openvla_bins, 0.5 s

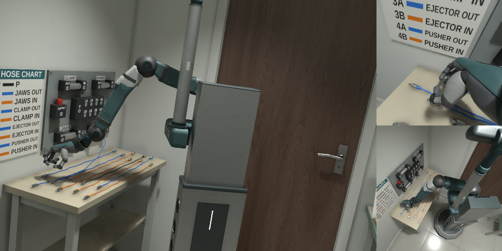R -575 177 1581, -38 87 -30, -89 -27 36, 12, tips 18 28 106, 17 66 108, 7 43 74. Base. Camera 602, 15 -97 -18

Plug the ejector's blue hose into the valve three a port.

117 139 119 126 127 129 32 128 128 128 128 128 128 128 128 128 128 128 128
